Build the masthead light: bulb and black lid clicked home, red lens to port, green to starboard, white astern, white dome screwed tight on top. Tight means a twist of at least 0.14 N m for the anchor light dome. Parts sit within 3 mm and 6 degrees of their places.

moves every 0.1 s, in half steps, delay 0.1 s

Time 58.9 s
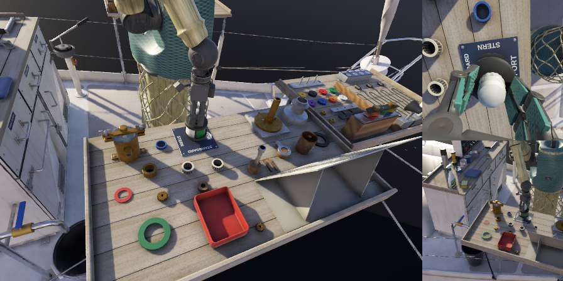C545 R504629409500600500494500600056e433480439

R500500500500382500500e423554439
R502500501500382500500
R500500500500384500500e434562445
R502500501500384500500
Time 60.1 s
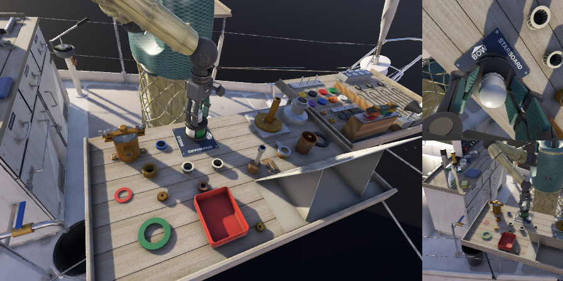C545 R504629409500600500454500411056e399513411

R500500500500392500500e479540481
R500500500500394500500
R500500500502396501500e486534486
R502500501500398500500
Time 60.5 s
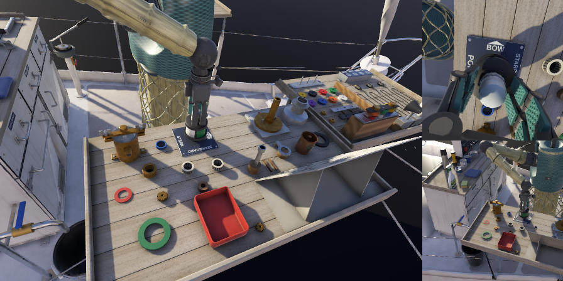C545 R504629408500600500532500405056e395521407

R502500501500398500500e486532486
R502500501500396500500
R500500500500396500500e489530489
R500500500500398500500
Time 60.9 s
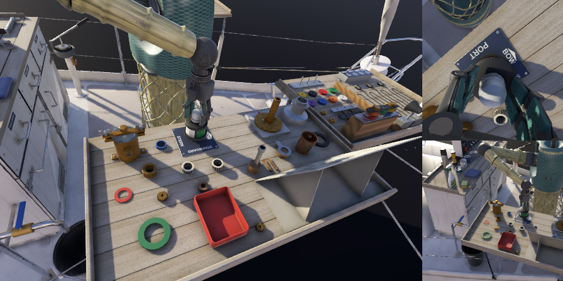C545 R504629409500600500590500456056e392528404

R499500502500398500500e491526493
R502500501500398500500
R502500501500398500500e492526491
R502498501500398500500
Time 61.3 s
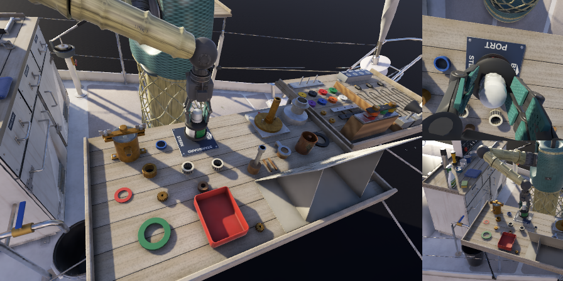C545 R504629409500600500595500531056e390533402

R500500500502398501500e493524492
R500500500500398500500
R502500501500426500500
R500500503500466500460
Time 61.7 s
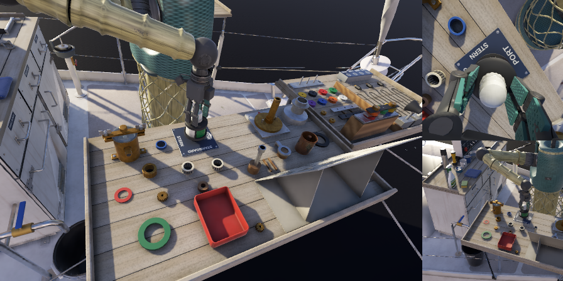C545 R504629408500600500546500589056e388538401

R502500501500492500460
R500500500500500500460
R500500500500502500461
hold
